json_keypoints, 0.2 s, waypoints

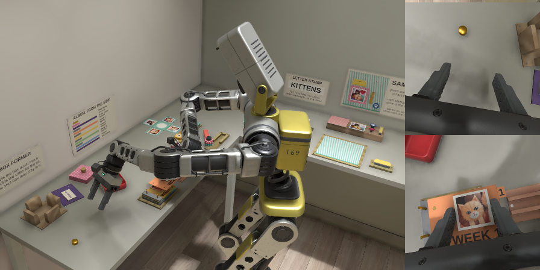R 409 -12 81, 53 -23 -82, -40 -92 0, 54. L 622 222 102, 36 43 -83, 76 -65 0, 66. Base. Camera 142 1226 1007, 9 -86 -50, -99 -11 3
{"right": {"points": [345.7, 15.3, 178.7, 423.9, 21.7, 80.6, 394.5, -46.3, 80.8]}, "left": {"points": [578.3, 169.6, 201.4, 654.6, 193.8, 102.2, 588.9, 249.4, 102.5]}, "base": [0.0, 0.0, 0.000]}

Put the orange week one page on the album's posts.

{"right": {"points": [357.4, 29.4, 177.3, 434.6, 35.3, 78.8, 406.0, -30.5, 78.7]}, "left": {"points": [578.4, 169.7, 201.3, 654.7, 193.8, 102.1, 589.0, 249.4, 102.4]}}
